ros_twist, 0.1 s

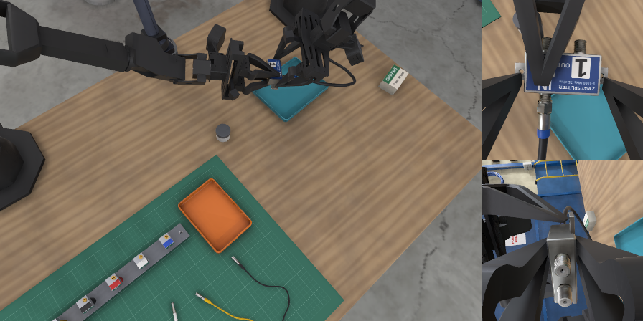R 299 128 154, 55 83 -13, -8 -10 -99, 17. L 299 149 159, -29 -39 -87, -83 56 3, 66. Camera 594 -209 701, -30 28 -91, 60 80 5

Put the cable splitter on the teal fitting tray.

right_twist: {linear: {x: 0.000, y: 0.000, z: 0.000}, angular: {x: 0.00, y: 0.00, z: 0.00}}
right_gripper: {position: 0.007}
left_twist: {linear: {x: 0.001, y: -0.006, z: -0.001}, angular: {x: 0.00, y: 0.00, z: 0.00}}
left_gripper: {position: 0.056}
